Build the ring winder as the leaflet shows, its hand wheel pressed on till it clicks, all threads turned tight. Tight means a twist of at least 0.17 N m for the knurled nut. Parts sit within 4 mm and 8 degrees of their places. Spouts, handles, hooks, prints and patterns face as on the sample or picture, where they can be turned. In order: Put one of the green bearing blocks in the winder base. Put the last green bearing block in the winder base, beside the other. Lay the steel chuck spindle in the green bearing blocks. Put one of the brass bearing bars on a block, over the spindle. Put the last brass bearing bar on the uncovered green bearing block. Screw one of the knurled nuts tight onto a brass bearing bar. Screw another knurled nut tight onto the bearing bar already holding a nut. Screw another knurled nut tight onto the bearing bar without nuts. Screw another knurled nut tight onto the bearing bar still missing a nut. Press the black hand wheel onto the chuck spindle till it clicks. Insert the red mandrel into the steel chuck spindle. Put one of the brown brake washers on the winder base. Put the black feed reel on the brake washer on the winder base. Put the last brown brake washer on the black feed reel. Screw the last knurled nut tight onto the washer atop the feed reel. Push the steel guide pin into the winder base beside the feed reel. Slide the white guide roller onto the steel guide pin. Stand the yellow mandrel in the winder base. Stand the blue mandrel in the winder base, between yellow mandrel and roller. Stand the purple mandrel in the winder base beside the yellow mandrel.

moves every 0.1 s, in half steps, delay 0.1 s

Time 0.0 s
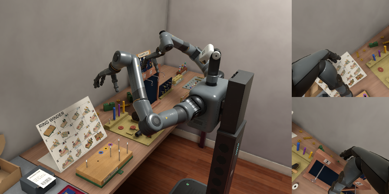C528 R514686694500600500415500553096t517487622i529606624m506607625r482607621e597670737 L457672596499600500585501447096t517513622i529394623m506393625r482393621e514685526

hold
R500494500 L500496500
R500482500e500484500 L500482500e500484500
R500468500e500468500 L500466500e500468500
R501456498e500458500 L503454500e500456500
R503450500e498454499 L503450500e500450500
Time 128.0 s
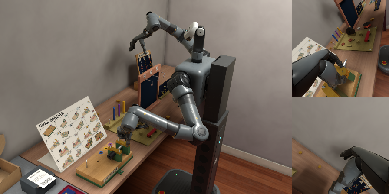C528 R493662718500600500414500551096t517487622i529606623m506607625r482607621e575646763 L483738563500600502536502407013t517474624i525434625m506456574r487460567e575710545

L500498500500502500500t506459481i497538478
L502498501500516500500t506461482i497537479m500500497r500500497
L502498501502528501500i497537479m500500497r500500497
L502498501500534500500m500500497r500500497
L500498503500534500500t510463483m500500497r500500497
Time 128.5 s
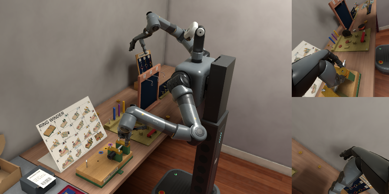C528 R493662719500600500414500551096t517487622i529606623m506607625r482607621e575646763 L483738563500600503523503403008t513470622i525437624m506456570r487460562e572710544

L500498503501534498500
L502498501500534500500m500500497r500499497
L502498501500526500500
L503498500500516500500e487484487
L503498500500512500500t508462482m500499498r500499499
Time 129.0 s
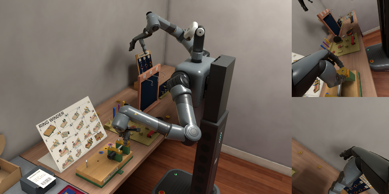C528 R493662719500600500414500551096t517487622i529606623m506607625r482607621e575646763 L483738564501600503495503400008t515471623i525437624m506456566r487459558e565708540

L503498500500512500500e491482488
L503498500500512500500
L503498500500512500500t508462482m500500499r500499499e491482488
L503498500500512500500
L503498500500510500500
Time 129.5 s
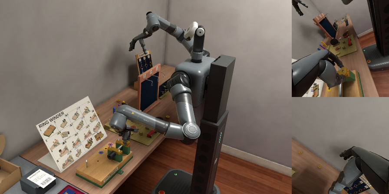C528 R493662719500600500414500551096t517487622i529606623m506607625r482607621e575646763 L483738564501600503485503401009t516471623i525437624m506455564r486458557e563703537

L503498500500510500500
L503498500500512500500
L503498500498512499500e490484490
L503498500498510499500
L504498498500510500500e495482491
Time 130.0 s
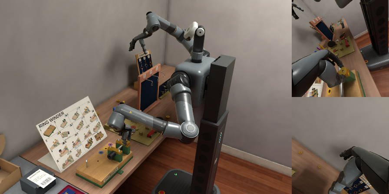C528 R493662719500600500414500551096t517487622i529606623m506607625r482607621e575646763 L483738564501600502476502403009t516471623i525437624m506455564r486457556e560701535

L504498498501510498500e493480490
L504498498500510500500
L504498498500512500500
L501500498500498500500
hold
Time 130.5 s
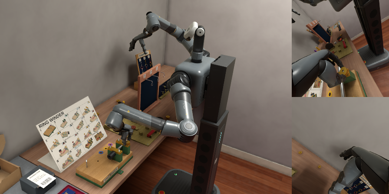C528 R493662719500600500414500551096t517487622i529606623m506607625r482607621e575646763 L483738564501600503470503405009t517471623i525437624m506455564r486457556e559698534

L503498500
L503500500500502500500
hold
L503498500
L503498500500510500500
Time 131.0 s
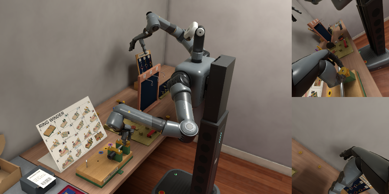C528 R493662719500600500414500551096t517487622i529606623m506607625r482607621e575646763 L483738564501600503471503404009t516471623i525437624m506455564r486457556e559698534

L506498499498518499500
L506498499498514499500
hold
hold
L503498500500500500500
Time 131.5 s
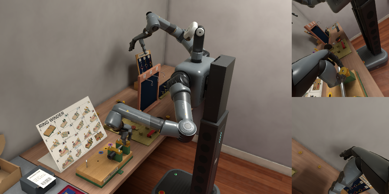C528 R493662719500600500414500551096t517487622i529606623m506607625r482607621e575646763 L483738564501600502464502407009t517471623i525436624m506455564r486457556e557698533

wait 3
Lt505465486i497534482
Lt502483495i498517494
Lt500501500i500500501
Li500499500
Lt500501500i500499500
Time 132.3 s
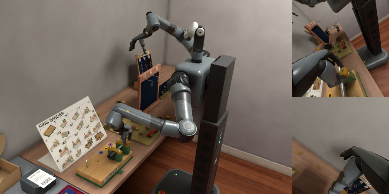C528 R493662719500600500414500551096t517487622i529606623m506607625r482607621e575646763 L483738564501600502465502406011t517473623i525435625m506455564r486457556e557698533

Lt500501499i500499499
Lt500503499i500497499
Lt501509500i501491500m500501505r500502504
Li501491500m500502507r500501505
L500500500t500505501i500496501m500501507r500500506
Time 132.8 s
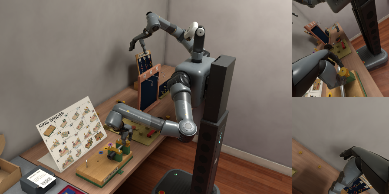C528 R493662718500600500414500551096t517487622i529606623m506607625r482607621e575646763 L483738564502600502464502407018t517477623i526430624m506456565r487458557e557698533

Lt500501500m500500506r500501506
L500490500500502500500t500499500i500501500m500499504
L502478501m500499503r500501503
L497468518500498500500t499501500i500498499r500500502
L490464543500494503500i500498500m500500501
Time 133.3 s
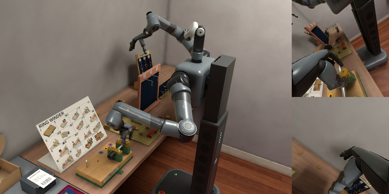C528 R493662718500600500414500551096t517487622i529606623m506607625r482607621e575646763 L483736564502600502463502407024t517482623i526426625m506456574r487460565e557697533

L482470569501486506500t500501500
L476480590500476510500
L474488599501472511500
L475492602503474512500
L473494603503476512500e476504502
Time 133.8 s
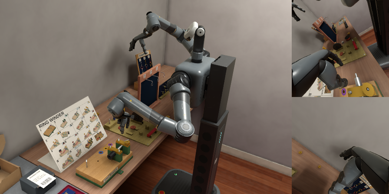C528 R493662719500600500414500551096t517487622i529606623m506607625r482607621e575646763 L478729584495600502479501402026t517483623i526424625m506456575r487460567e554699534

L471494604501476511500
L466502600500474513500
L458512597502474514500
L449524589502474514500
L439534579502472514500
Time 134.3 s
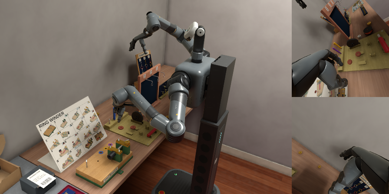C528 R493662719500600500414500551096t517487622i529606623m506607625r482607621e575646763 L469729611484599499502500400026t517483623i526424625m506456575r487460567e543699534

L432544569503474512500
L428552561503474512500
L426556557502474514500e445542541
L427556555502476514500e453554552
L427558555500476513500e457562563
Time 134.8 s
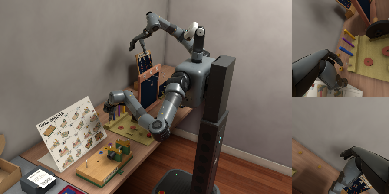C528 R493662719500600500414500551096t517487622i529606623m506607625r482607621e575646763 L450741630474597495527502404026t517483623i526424625m506456575r487460567e525703541

L427558555500476513500e462566572
L434552553501478511500
L442546546501480511500
L456536534501484508500
L474524520499490504500
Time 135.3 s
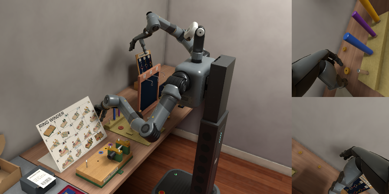C528 R493662719500600500414500551096t517487622i529606623m506607625r482607621e575646763 L431754644467594490546507412026t517483623i526424625m506456575r487460567e515719559

L488512509499496504500
L496506502
hold
L500500500
hold
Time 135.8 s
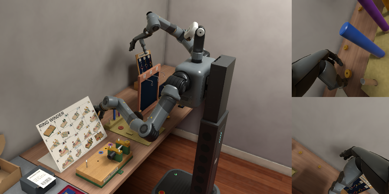C528 R493662719500600500414500551096t517487622i529606623m506607625r482607621e575646763 L428758647465593488550508414026t517483623i526424625m506456575r487460567e514722564

L498504499
L497510498500498500500
L497518498
L498524499
L498522499
L498518499
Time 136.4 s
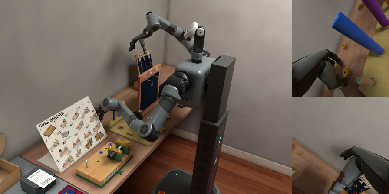C528 R493662719500600500414500551096t517487622i529606623m506607625r482607621e575646763 L427761647465593488551508414026t517483623i526424625m506456575r487460567e514723565

L500512500
hold
hold
Lt500496500i500504500
Lt500495500i500505500
Li500505500
